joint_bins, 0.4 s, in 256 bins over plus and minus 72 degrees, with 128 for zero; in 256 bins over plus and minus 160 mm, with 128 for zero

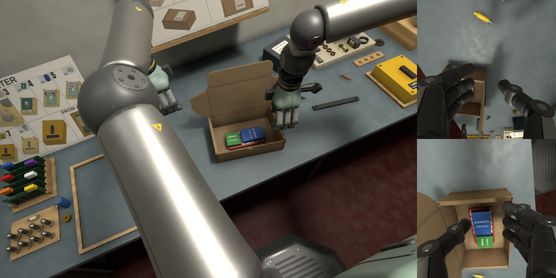R joints 102 19 -113 96 -67 9 -1, 532 -67 133, 2 4 -100, -98 21 -1, 46, tips 0 -33 145, 23 31 147, 0 32 147, -23 31 147. L joints 103 14 -130 42 -72 47 -70, 693 226 194, -7 -19 -98, 98 -18 -4, 35, tips 0 27 145, 23 -25 147, 0 -26 147, -23 -26 147. Torso joints 761. Base. Camera 179 243 763, 51 -11 -85, -38 -92 -11

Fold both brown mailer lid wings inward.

134 153 128 140 128 130 115 69 128 131 128 128 126 127 128 125 127 128 125 127 128 128 128 127 128 129 128 70 128 128 128 128 128 128 128 128 128 128 128 128 128 128 128 128
